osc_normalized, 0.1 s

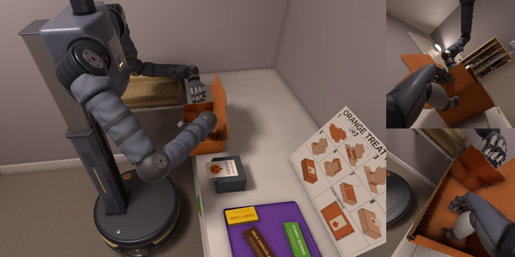R 415 -68 819, 1 -6 -100, 0 100 -6, 50, tips 15 14 125, 21 79 125, 4 79 126, -13 80 121, -28 82 109. L 399 110 902, 4 -71 -70, -4 70 -72, 43, tips 16 -20 124, 21 -77 125, 4 -80 125, -12 -84 122, -27 -86 109. Base. Camera 344 -847 1602, 3 74 -67, 100 -7 -3

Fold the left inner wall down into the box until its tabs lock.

[0.000, 0.000, 0.000, 0.000, 0.000, 0.000, -0.11, 0.000, 0.000, 0.000, 0.000, 0.000, 0.000, 0.000, 0.000, 0.000, 0.000, 0.000, 0.000, 0.000, 0.000, 0.000, 0.001, -0.037, -0.028, 0.042, -0.001, -0.001, -0.21, 0.000, 0.000, 0.000, -0.001, -0.013, -0.003, 0.000, 0.000, 0.000, 0.000, 0.000, 0.000, 0.000, 0.000, 0.000, 0.000, 0.000, 0.000]
